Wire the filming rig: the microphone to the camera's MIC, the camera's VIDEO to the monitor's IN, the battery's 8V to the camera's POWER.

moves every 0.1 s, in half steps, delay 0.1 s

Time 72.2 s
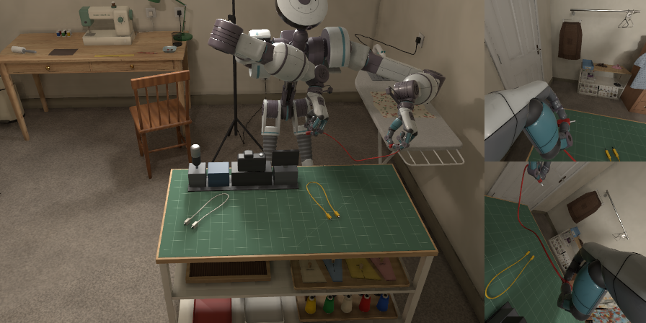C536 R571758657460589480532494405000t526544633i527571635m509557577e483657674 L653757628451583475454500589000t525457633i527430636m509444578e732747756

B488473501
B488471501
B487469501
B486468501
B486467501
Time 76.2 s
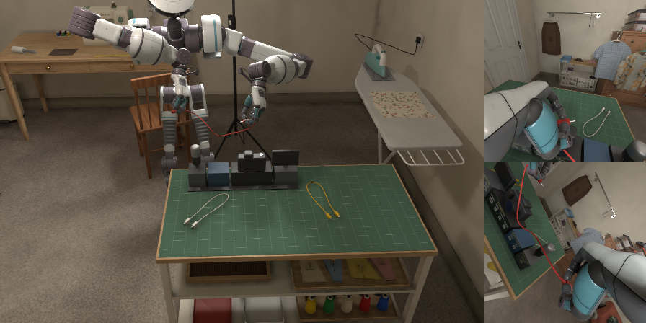C536 R420758706461589479536494407000t524544633i527571635m509556578e331657719 L503757681452583472451500587000t525457633i527430636m509444578e577747812

B491479501
B492481501
B493483500
B494485500
B495487501
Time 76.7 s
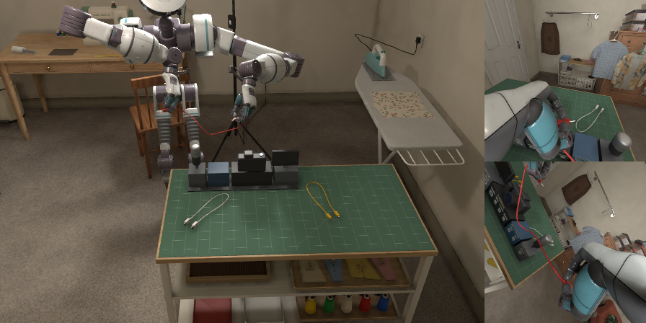C536 R409758709461589479536494407000t524544633i527571635m509556578e321657722 L493757684452583472450500587000t525457633i527430636m509444578e566747815

B496490501
B496492500
B497494500
B498495500
hold
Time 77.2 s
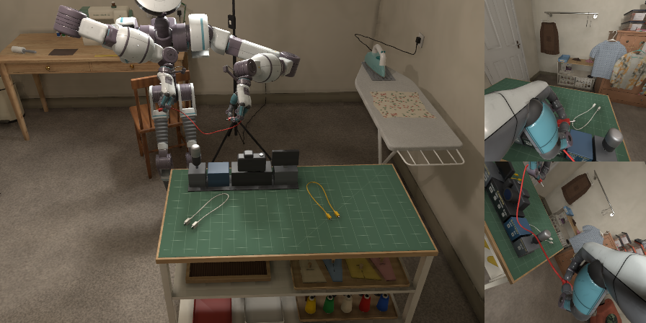C536 R404758711461589479536494407000t524544633i527571635m509556578e316657723 L488757686452583472450500587000t525457633i527430636m509444578e561747817

hold
hold
hold
hold
hold
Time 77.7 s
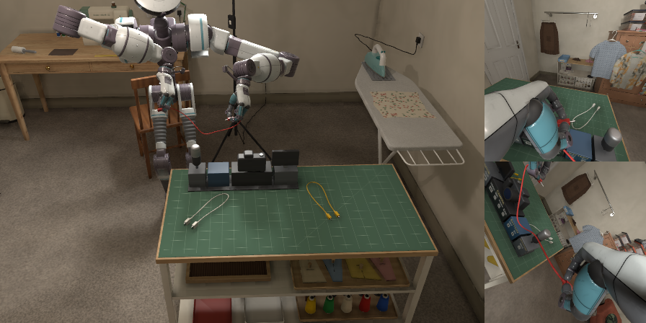C536 R404758711461589479536494407000t524544633i527571635m509556578e315657723 L487757686452583472450500587000t525457633i527430636m509444578e560747817

hold
hold
hold
R510502497500492500500 L511506504500492500500
R519504491500484500500 L522514511500484500500
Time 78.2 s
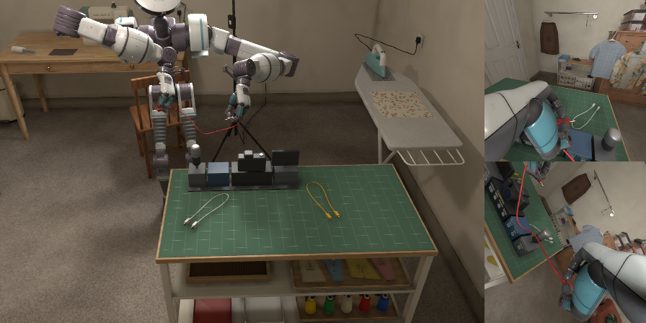C536 R404758711461589479536494407000t524544633i527571635m509556578e315657723 L487757686452583472450500587000t525457633i527430636m509444578e560747817

R528506486500478500500 L533520515500476500500
R534508483500472500500 L541524518500472500500
R539510480500466500500t502514493i503487492 L548530521500468500500
R543510477500462498500t503516492i504484490 L552534523500464500500
R545510477500462498500t503519490i504482488 L550536521500462498500t502488494i503513493
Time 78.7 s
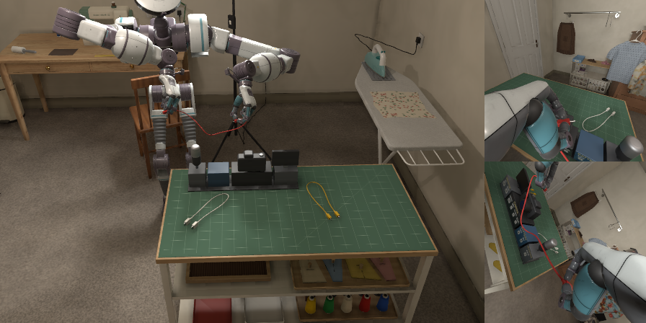C536 R411760707465589471555494416000t524544633i527571635m509556578e314659722 L496762689458583463434500575000t525457633i527430636m509444578e562744824

R545510477500462498500t504521489i505480487 L545538519502462498500t502485492i503515491
R545512475502462498500t504523487i505478485 L539544518502462500500t502482491i503517489
R545512475502460498500t504524486i505477484e483518496 L533548515502460500500t502480489i502519487
R543512475500460498500e485516496 L524552511500460498500t503478487i502521485e487542482
R541510476500462498500 L515558508502460498500t503476486i503523484
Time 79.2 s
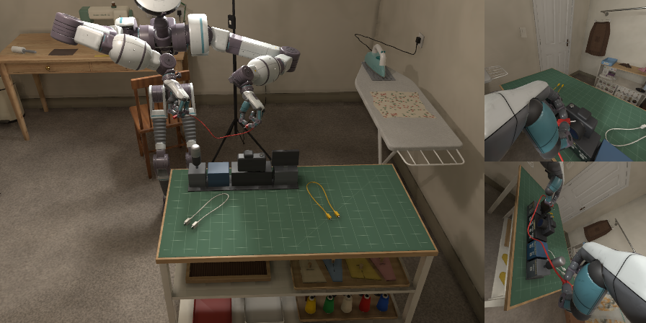C536 R423763700477589462579495439000t524544633i527571635m509556578e312664720 L508772694473583451413500549000t525456633i530430636m509444578e562746828

R537516478502462498500 L509562505502462498500t504476486
R535522480502460498500 L504568501502462500500
R530528483502460498500 L500570500502462500500i505524483
R524532486500462498500 L498570498502460498500e459578454
R517540491500462498500 L498570498502460498500
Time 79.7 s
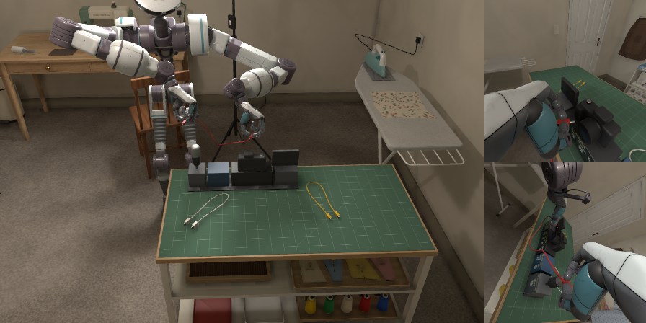C536 R433767695491590457595495469000t524544633i528571636m509556578e310668719 L511788695490583445402499517000t523456633i527430636m509444578e556762821

R514546496502462498500 L498570498500462498500
R512556498502468498500 L500578500502468500500
R512562498502476498500e504542483 L502586500502474500500e465552483
R514568500502486498500e511552478 L506586499t505477487i505522484e477536497
R516562500t504522488i504479486 L510582499t504480488i504520486e487524510
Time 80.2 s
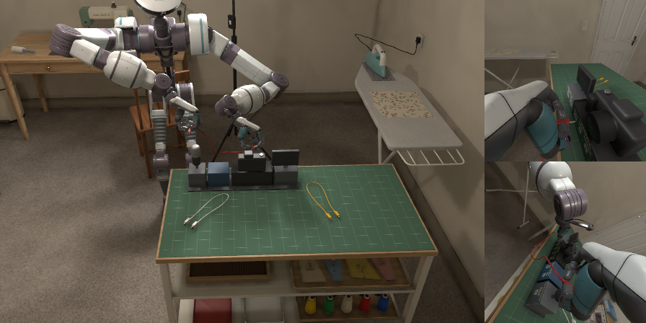C536 R438780694504590456600494497000t524544633i528571636m509556578e309676716 L512807695506583445401500488000t524456633i528430636m509444578e546778814

R519552503t503519490i503482488m500501499 L512568500t504483491i503517489m500500499e494516515
R519536503t503515493i503485491m500501498 L512552502t504487493i503514491e496510513
R516526502t502511495i501489493 L509536503t504484492i503516490e498506510
R512516502t501510495i498489493m500499500 L506524501t502488494i501513492e499502506
R506508501m500500501 L504512499t502489495i502511494
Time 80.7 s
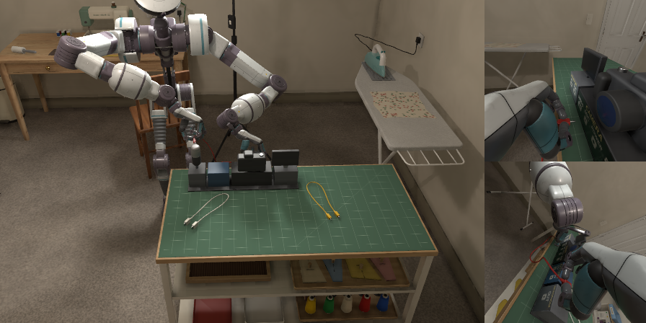C536 R442791694506590456600493499000t525545633i533570635m509557577e313687711 L515823695508584446401500486000t525457633i527430636m509444577e544782816

Li502511493m500500501
hold
hold
L500500490
L503500479500498500500
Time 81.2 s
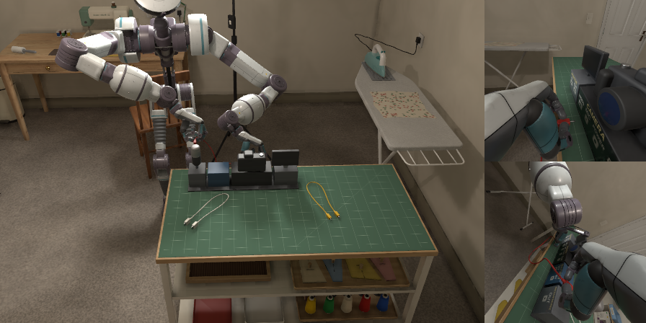C536 R443793694506590456600493499000t524544633i527571635m509556578e314688711 L516825695508584446401500486000t525457633i527430636m509444578e544782817

L502500473
L502500473
L500498476
L501500480
L500500484
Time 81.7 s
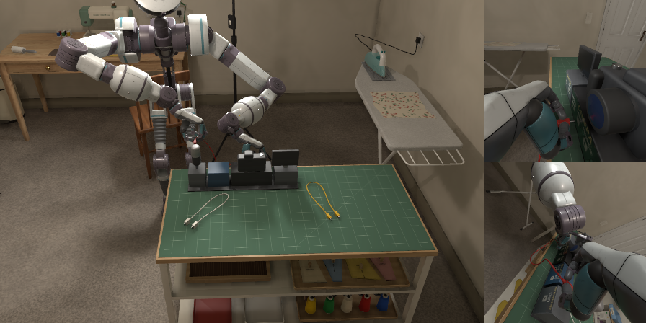C536 R443793694506590456600493499000t524544633i527571635m509556578e314688711 L516825689508584446401500485000t525457633i527430636m509444578e541784812

L500500488
L501500492
Lt503486493i503514492
Lt503484492i504516490
Lt503481490i504518488
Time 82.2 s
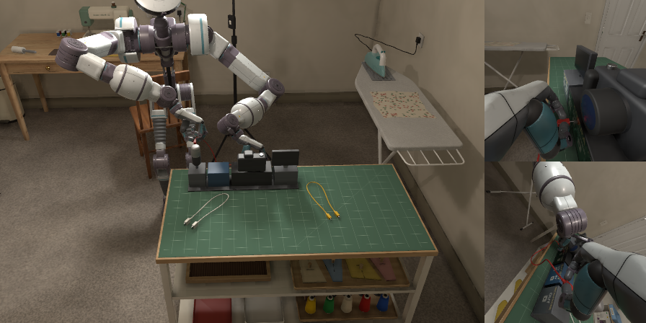C536 R443792694506590456600493499000t524544633i527571635m509556578e314688711 L516825687508584446401500485000t524457633i527430635m509444578e540785811

Lt504479489i505520487
Lt504477487i505523485
Lt504475486i505524484
L501500492
L500500488502500500500
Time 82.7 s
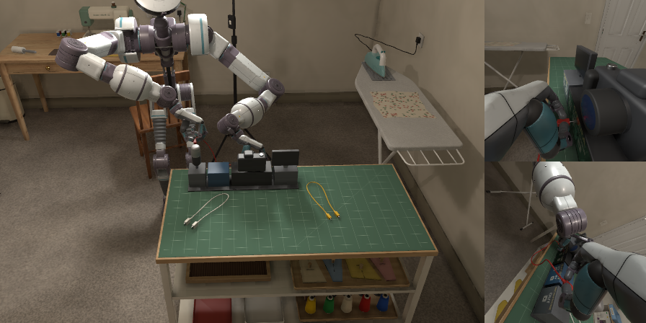C536 R443792694506590456600493499000t524544633i527571635m509556578e314688711 L516825687508584446401500485000t524456633i528430636m509444578e540785811

L500500486
L500500484502498500500
L499502482e495500481
L499502482502500500500e495498482
L502504484
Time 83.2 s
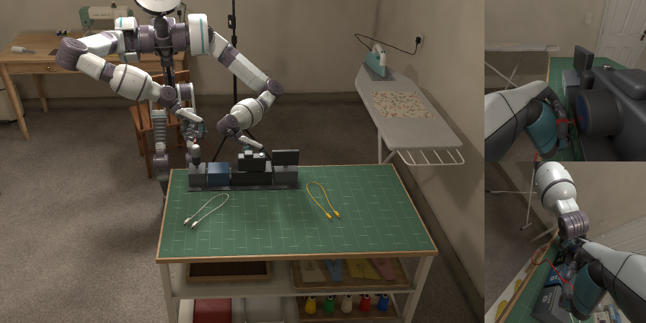C536 R443792694506590456600493499000t524544633i527571635m509556578e314688711 L516824685509584447401500484000t522455632i528429636m509444578e539785808

L502504484
L500504488
hold
Lt508477487i505524483
hold
hold
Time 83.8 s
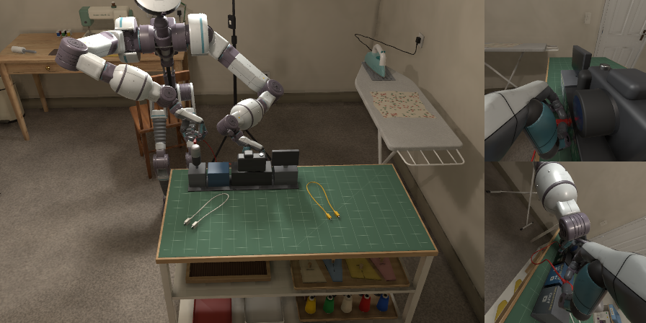C536 R443792694506590456600493499000t524544633i527571635m509556578e314688711 L516824684509584447401501484000t521456632i527429636m509444578e539785807

L501504494
L500504498
L500504500
L499504504
hold
hold
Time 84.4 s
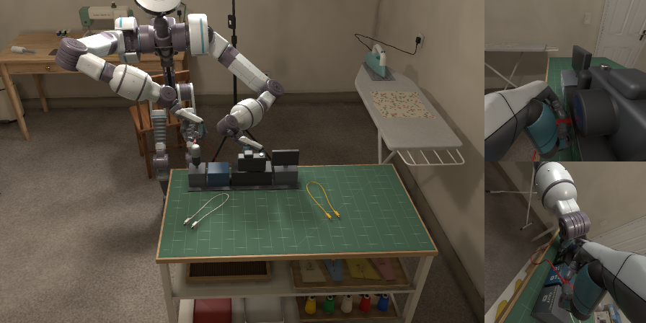C536 R443793694506590456600493499000t524544633i527571635m509556578e314688711 L516824684509584447401501484000t522456632i527429636m509444578e539785808

hold
L500502502
hold
L501502504
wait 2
R500500500 L500502502t504487494i503513492
R500500498 Lt500499500i500501500
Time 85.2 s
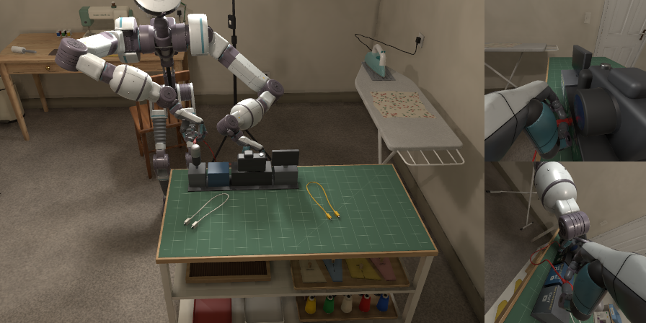C536 R443793694506590456600493499000t524544633i527571635m509556578e314688711 L516825684509584447401501485000t523456633i527430636m509444578e539785808

L500502500t499501500i499500500
Li499499500
Lt500501500i500499500
L500500502t500501500i500499500
L499490520t500505500i499495499m500500501
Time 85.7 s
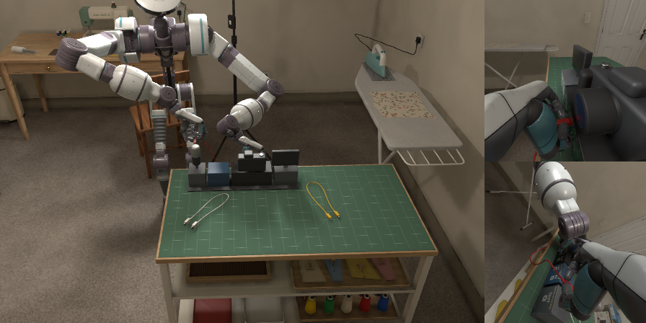C536 R443793694506590456600493499000t524544633i527571635m509556578e314688711 L516825684509584447401501484002t523458633i527428636m509444578e539785808

R502508502 L500480540t501508501i499491499m500501506
R507534503t503511495i502489494m500499501 L502468554t501506500i499493499m500502509e528474536
R510562502 L506462554500498500500t501501500i500497500m500502509e529470534
R510568500t503512494i502488493 L511462531i500501500m500500507e523474519
R508558499498500500500t503511495i502489494 L511470506i500501500m500500505e513482504
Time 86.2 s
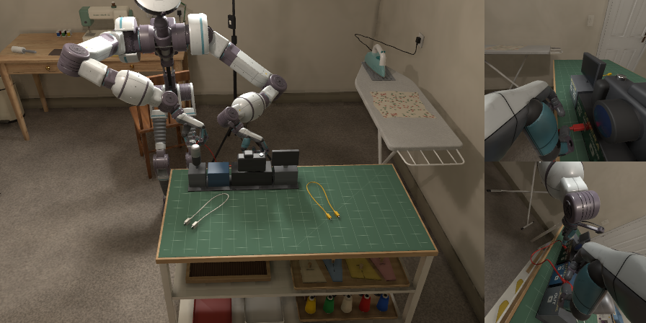C536 R444801694506590457600493499000t524544633i527571635m509556578e315694709 L517818695510584447401501484011t524464633i526420635m509446588e544781814

R506540499t503513494i503488493 L509478495500500500500t500499500
R504526501t502511494i502489494 Lm500500502
R502512502t502511495
R500504502
R500500500
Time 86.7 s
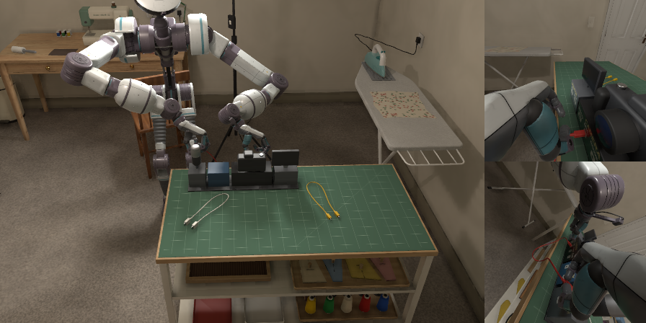C536 R446809694505590456600493499000t525544633i527571635m509555579e317704708 L518814695509584447401501484010t524463633i526421635m509446592e546779815

hold
hold
R500508500500498500500
R500520500e494530499
R500534498e490558500
R499542496e488562500
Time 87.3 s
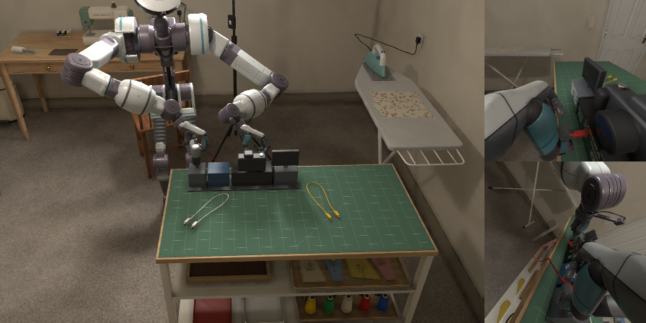C536 R446810694506589456600493500000t525544633i527571635m509555579e317706708 L518814695509584447401501484010t524463633i526421635m509446593e546779815

R499544496498498500500
R499546496
R501540492
R500532486
R501520482
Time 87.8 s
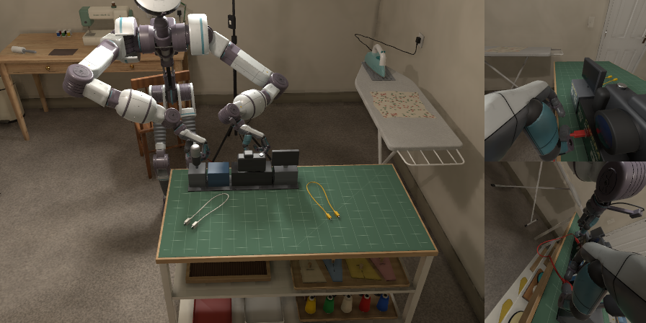C536 R446821693506589455600494501000t525544633i527571635m509555579e316719708 L518814695509584447401501484010t524463633i526421635m509446593e546779815

R501514478
R501506480
R501504480
R502500484
R500500486
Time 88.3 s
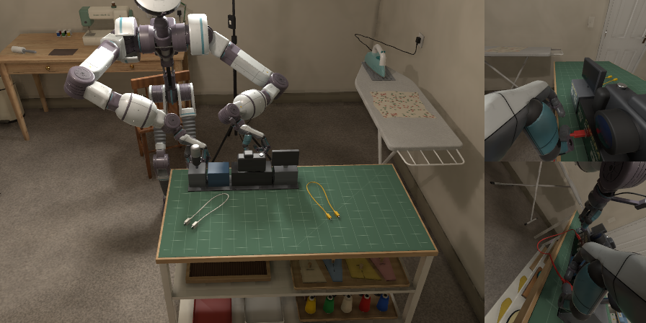C536 R446824688506589455600494501000t525544633i527571635m509555579e317720707 L518814695509584447401501484010t524463633i526421635m509446593e546779815

R499500490
Rt502514493i503487493
Rt502516491i503485491
Rt502519490i503482489
Rt503521488i504480487
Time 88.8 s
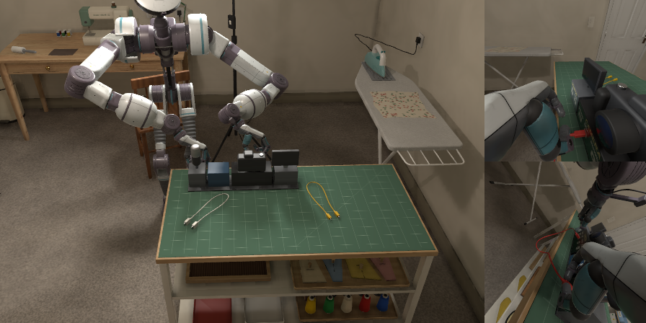C536 R446824686506589455600494501000t526544633i528571635m509555579e317720707 L518814695509584447401501484010t524463633i526421635m509446593e546779815

Rt503523487i504478486
Rt503525486i504477485
R499500494
R500500490
R500502486
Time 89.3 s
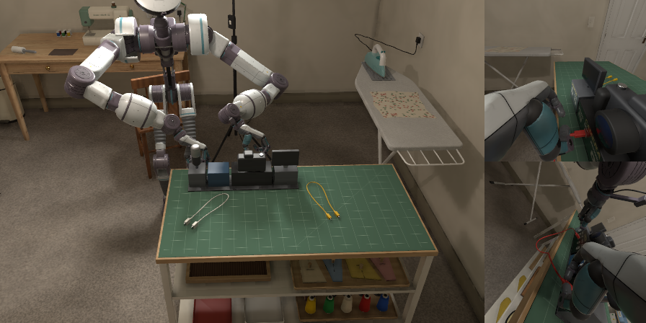C536 R446824686506589455600494501000t525544633i527571635m509555579e317720707 L518814695509584447401501484010t524463633i526421635m509446593e546779815

R499502482
R499500482
R499502478500500500500
R498502476
R498504476500500500500
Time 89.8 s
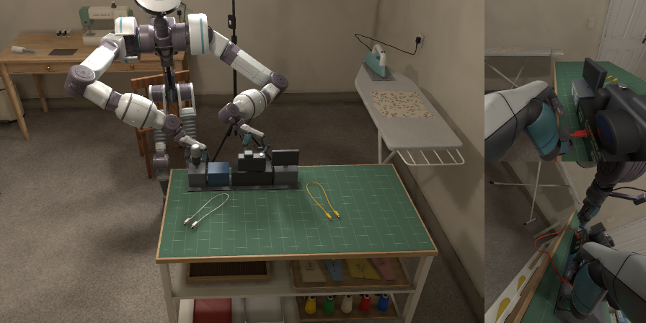C536 R446824685507589456600493501000t526544633i527571635m509555579e318719707 L518814695509584447401501484010t524463633i526421635m509446593e546779815

R498504476
hold
hold
R495504479500490500500
R492504477500482500500
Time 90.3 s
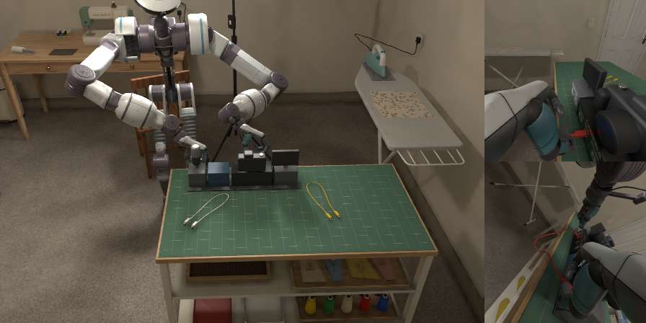C536 R446824684507589456600493502000t527544633i527571635m509555579e318719707 L518814695509584447401501484010t524463633i526421635m509446593e546779815

R495506479494490501500
R498508486490504500500
R500506486494514499500
R502504486502518500500
R502502484510514502500
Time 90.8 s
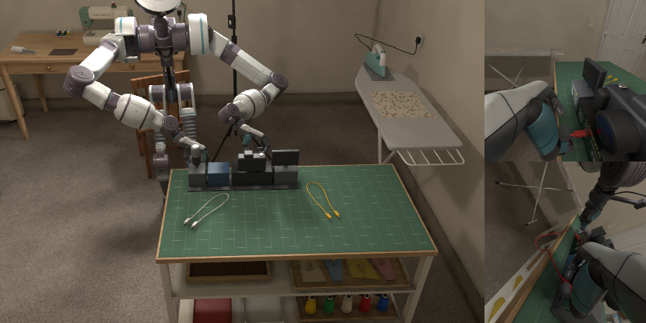C536 R446824683509587452600493506000t527544633i527571635m509555579e316721708 L518814695509584447401501484010t524463633i526421635m509446593e546779815

R500502484516506502500
R497500482514494500500
R496502484508486501500
R494502485498486500500
R496504486492490499500
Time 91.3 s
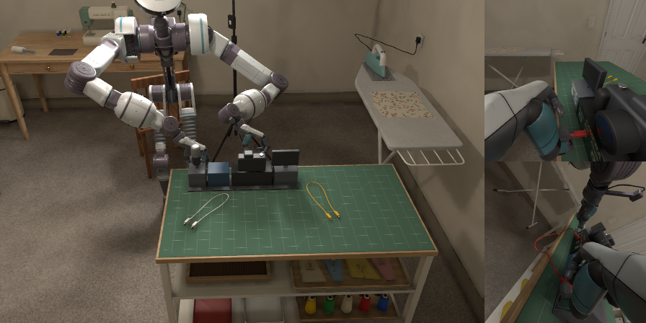C536 R446824683508592461600493505000t527544633i527571635m509555579e319714707 L518814695509584447401501484010t524463633i526421635m509446593e546779815

R498504486492500499500
R500504486496510501500
R500504486498510500500
hold
hold
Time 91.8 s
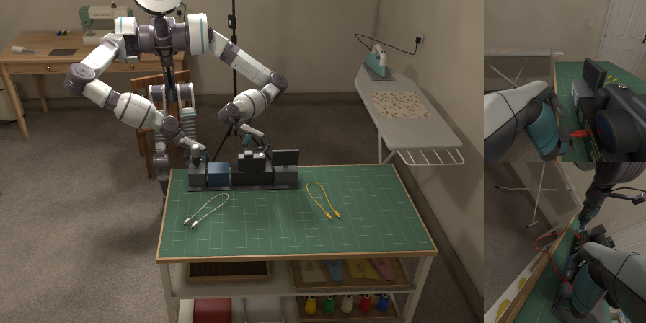C536 R446824683508590457600493505000t527544633i527571635m509555579e318717707 L518814695509584447401501484010t524463633i526421635m509446593e546779815

R499504490
R497504494
R498504498
R498504502
hold
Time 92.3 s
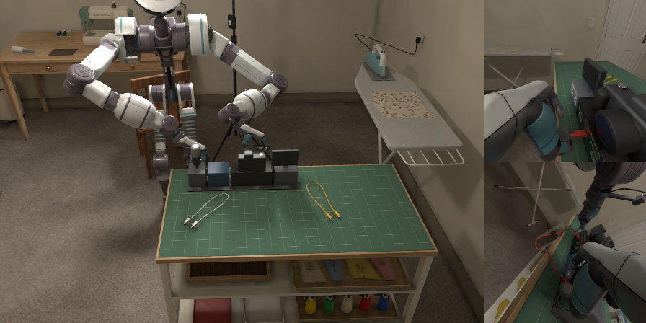C536 R446824683509590456600493505000t527544633i527571635m509555579e317718707 L518814695509584447401501484010t524463633i526421635m509446593e546779815

hold
hold
R498502502
R499502504
hold
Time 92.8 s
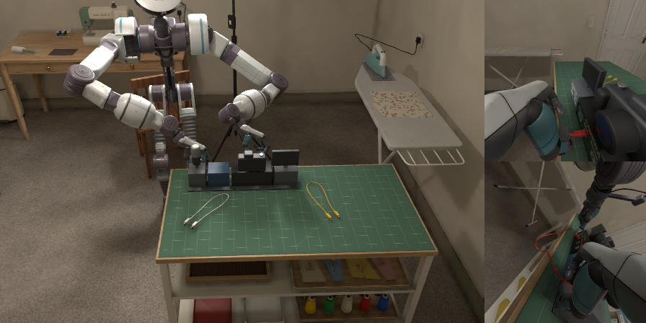C536 R446824684508590456600493505000t526545633i527571636m509555579e317718707 L518815695509584447401501484010t524463633i526421635m509446593e546779815

hold
hold
R500502502t501513493i503487492 L500500498t500504500i499496500
Rt501500500i500499500
R500502500t500499500i499500500 L500500498
Rt500499500i499501500 Li500499500
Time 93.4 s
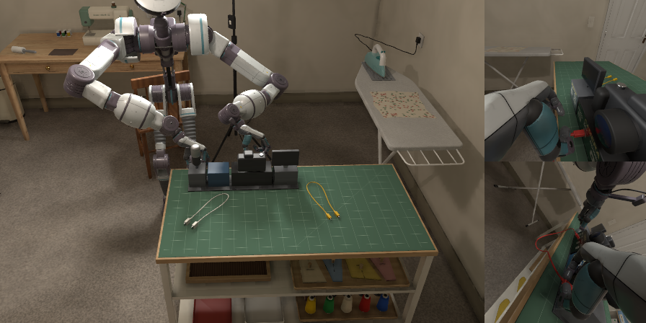C536 R446824684508590456600493505000t526544633i527572636m509555579e317718707 L518815694509584447401501484015t524466633i526417635m509446593e546779815

Rt500499500i500501500
R498500502t500499500i500501500
R499490520t500495500i499505500m500500501 L500496510
R498476539t500491500i499510499m500499507 L499490522
R497450545t499491500i499510499m500498509 L499482535
R495428537500502500500t499495500i500506499m500499509 L498478539
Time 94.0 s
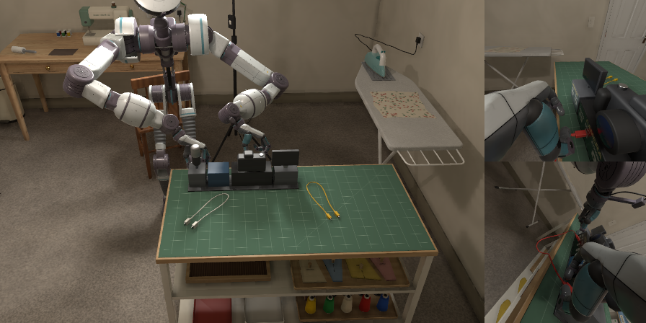C536 R445822687508590457600493505008t526538633i526578636m509555581e315718708 L518814696509584447401501484015t524467633i526417635m509446593e546778816

R495406523502504500500i500501500m500500507 L497470535502506500500
R494394513502508502500e493404507 L498466529504514501500e530456526
R494388501504514501500m500501503e498396510 L499460518508524501500e538438527
R495388495506520501500e500400514 L500454510510534500500e538430527
R494386489506524501500 L496450503512538500500e534430525
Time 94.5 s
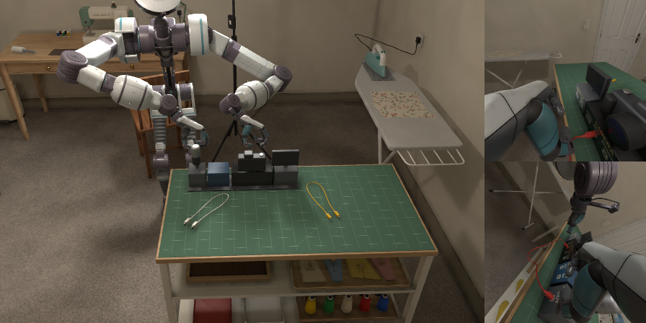C536 R444799693506590457600493499016t524533633i526583635m509554592e312700709 L517806704505585448400501492015t524467633i526417635m509446593e553769823

R492386487506524501500 L493450497512540500500
R489390479506524501500 L490452489512540498500
R484402472508524501500 L488458486512540496500
R476412461506524499500 L483462478510538497500
R468420448506524499500 L478468475510538497500
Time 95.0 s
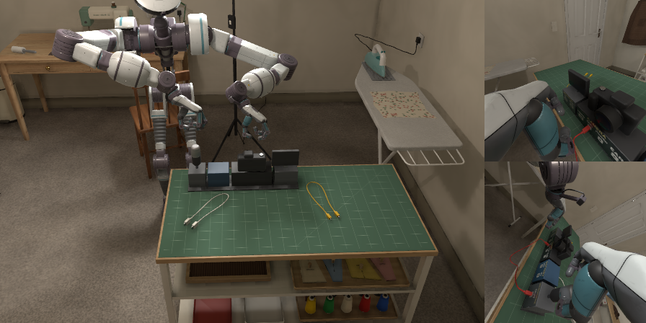C536 R441772689497592462597494478016t524533633i526583635m509555593e310678715 L515794703491591459404502526015t524467633i526417635m509446593e559755827

R458434436506522499500e474456526 L469476470510538497500
R452442426506522499500e473464524 L465480469509538495500
R445454419506524499500e471476521 L462484465509538495500
R442458412506524497500e470484519 L462484463509540495500
R440460410506524497500 L460488466507540493500
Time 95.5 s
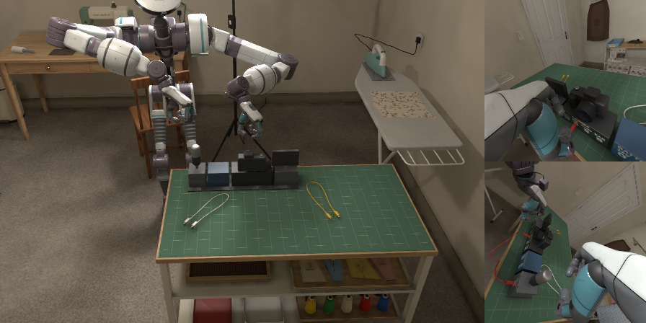C536 R430755673491594468591494459016t524533633i526583635m509555593e304668721 L507788697483594471418502557015t524467633i526417635m509446593e559753822

R438462412504522497500 L461490467507538493500
R446462421504520499500 L465488469505534493500
R454470434504518499500 L470490472503528493500
R466478449502514498500 L477492481503522495500
R476484463500510498500 L484494486502516498500e498496484
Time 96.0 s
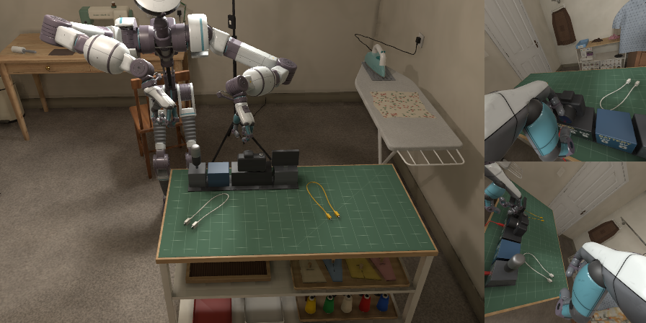C536 R416746653488596475582495442016t524533633i526583635m509555593e298667724 L498785689483597483439503579015t524467633i526417635m509446593e557756813

R487492482 L493496493
hold
R500500500 L500500502500500500500
hold
hold
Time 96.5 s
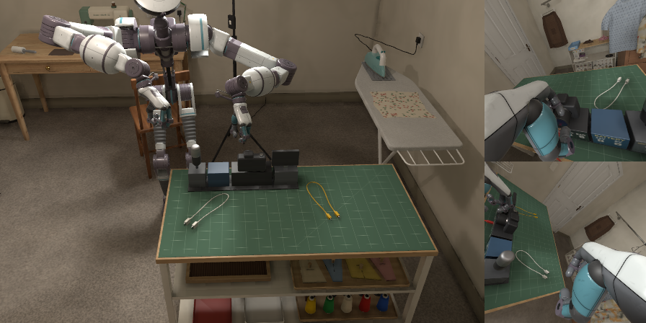C536 R412744648488596475579494439016t524533633i526583635m509555593e296667724 L495785687483597485445503584015t524467633i526417635m509446593e556756811

Le506482499
Le512464498
Le514454500
Le512456500
L500500500e512458498
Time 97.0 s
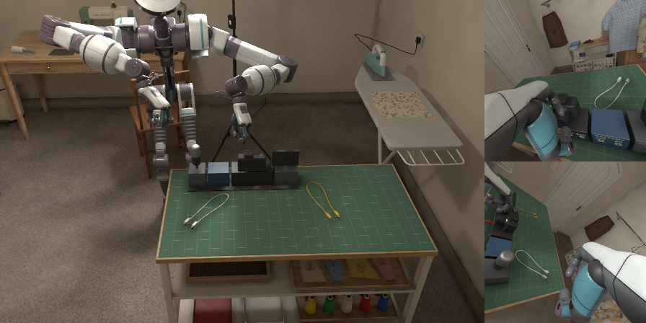C536 R412744648488596475579494439016t524533633i526583635m509555593e297667724 L495785687483597485445503584015t524467633i526417635m509446593e558750810

Le510462497
Le510462499
Le508460499
Le508464499
Le506466497
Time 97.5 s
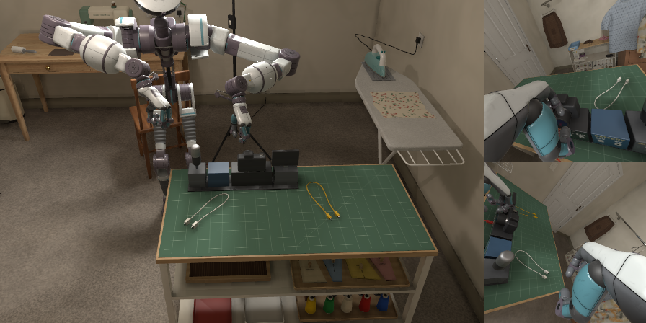C536 R412744648488596475579494439016t524533633i526583635m509555593e297667724 L495785687483597485445503584015t524467633i526417635m509446593e561740810

Le506468497
Le506468499
Le503468495
Le504468497
Le504470497
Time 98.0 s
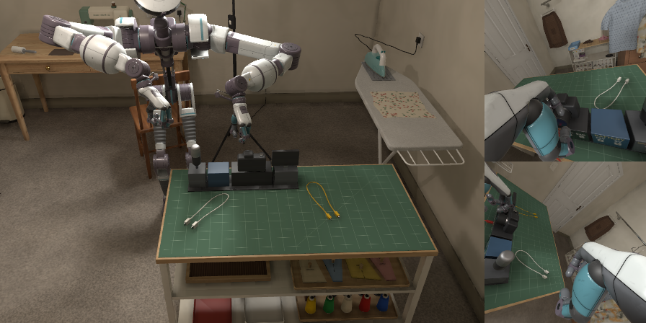C536 R412744648488596475579494439016t524533633i526583635m509555593e297667724 L495785687483597485445503584015t524467633i526417635m509446593e562732809

Le501472496
Le501472496
Le501472496
Re504494501 Le501472496
Le502474498
